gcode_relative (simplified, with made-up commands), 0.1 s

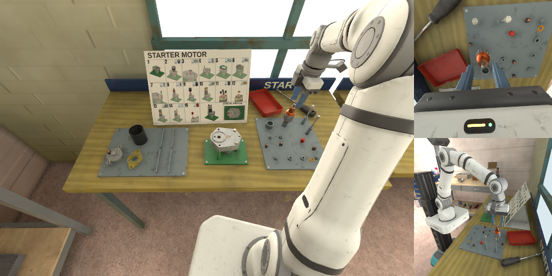R 602 -41 141, 0 0 -100, -96 -27 0, 37. Camera -3 167 605, 60 14 -79, 23 -97 0

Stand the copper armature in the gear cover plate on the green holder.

G91 G1 X0.2 Y-0.1 Z-7.6
